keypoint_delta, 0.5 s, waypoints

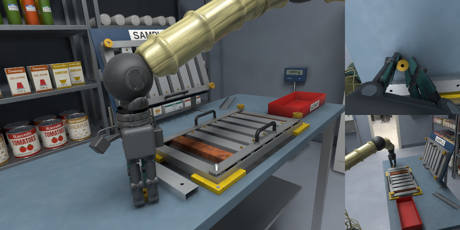R -82 271 384, -1 100 0, -31 0 95, 26. Base. Camera 295, -2 29 96, 100 8 0

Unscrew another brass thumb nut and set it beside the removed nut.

R500492500505500487496500514 B500500500
